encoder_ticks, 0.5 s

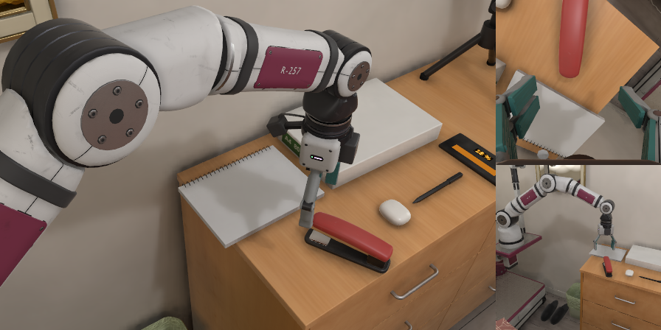R joints -13 49 -6 65 5 66 62, 986 107 116, 0 -1 -100, -83 -56 0, 96. Torso joints 270. Camera 563 -288 712, 43 59 -68, 82 -57 2
1904,2609,1978,2786,2103,2799,2759,96,270

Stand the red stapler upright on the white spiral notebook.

1911,2667,1962,2704,2118,2820,2814,96,270
